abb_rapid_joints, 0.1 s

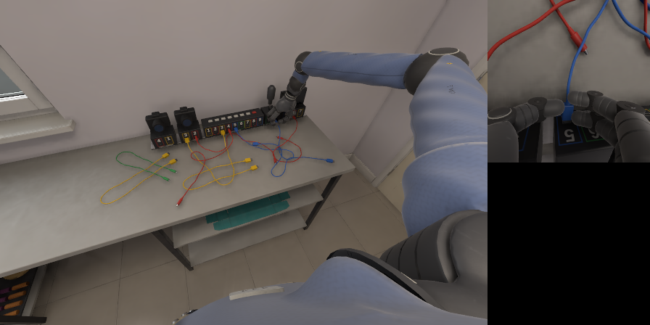R joints 90 53 -105 75 -62 9 24, 908 -491 39, 17 19 -97, -2 98 19, 6, tips 0 -18 159, 15 8 161, -15 15 160. Torso joints 761. Base. Head -19 49. Camera 130 -33 714, 62 -21 -76, -32 -95 0
MoveAbsJ [89.6,52.7,-104.5,75.1,-61.7,9.5,24.4], vmax, fine, tool0;
g_MoveTo 6.5;
Set_thumb [0.0,-17.7,159.1];
Set_index [15.2,7.6,161.4];
Set_middle [-15.2,14.9,159.8];
Set_torso [761.0];
Set_base [0.0,0.0,0.0];
Set_head [-18.6,48.8];

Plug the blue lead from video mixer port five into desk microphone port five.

MoveAbsJ [89.7,52.4,-104.5,74.5,-61.8,9.6,24.3], vmax, fine, tool0;
g_MoveTo 0.0;
Set_thumb [0.0,5.2,144.1];
Set_index [15.2,-12.3,148.4];
Set_middle [-15.2,-3.1,149.9];
Set_base [0.1,0.0,0.0];
